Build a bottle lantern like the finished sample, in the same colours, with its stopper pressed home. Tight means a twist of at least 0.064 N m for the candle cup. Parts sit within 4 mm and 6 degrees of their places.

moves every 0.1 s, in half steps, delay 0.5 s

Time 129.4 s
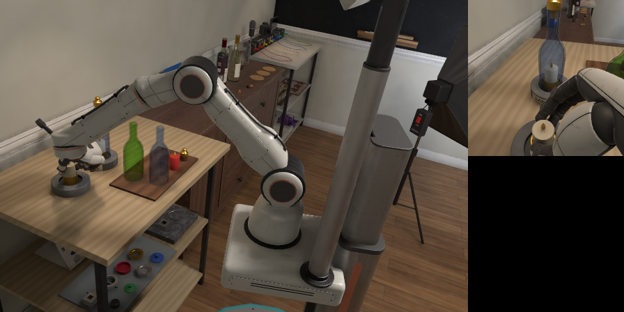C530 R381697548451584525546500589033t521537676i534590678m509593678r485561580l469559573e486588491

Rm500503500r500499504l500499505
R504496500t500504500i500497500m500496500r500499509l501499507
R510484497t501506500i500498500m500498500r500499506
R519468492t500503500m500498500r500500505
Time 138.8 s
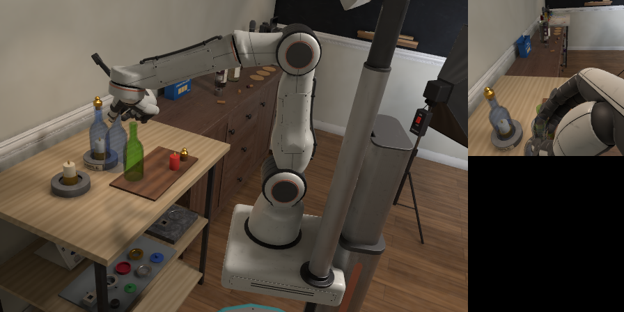C530 R423640539448578534553499584019t521544676i533586678m509584678r486560580l469560572e541561484

R457500514503494506500
R473506512503494506500
R489504507
hold
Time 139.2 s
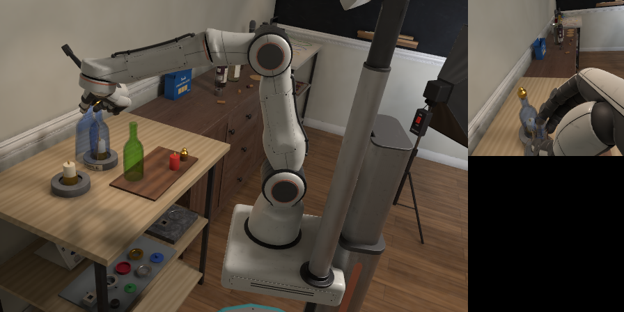C530 R402636540443575533549499587019t522544676i533586678m509584678r486560580l469560572e525564485

hold
R502498500
R502500500
R502510500502500502500
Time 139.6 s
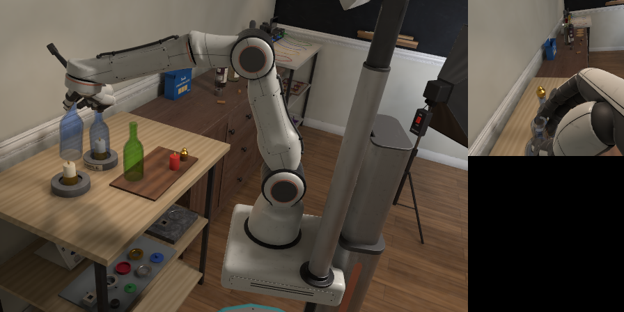C530 R391636542440573533547499588019t522544676i534586678m509584678r486561579l469560572e518567486

R502524500
R502538498502500502500
R502546498502500502500
R504550500
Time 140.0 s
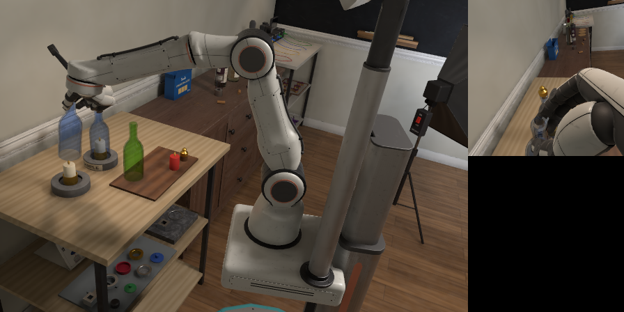C530 R390636543438572533546499589019t522544676i534586678m509584678r486561579l469560572e518567486

R502548500
R504540500
R502530500
R504514500
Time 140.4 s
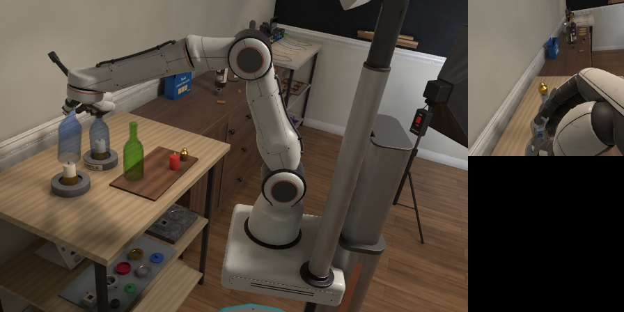C530 R390642543438571533546498589019t522544676i534586678m509584678r486561579l469560572e516567486

hold
R504496500
hold
hold
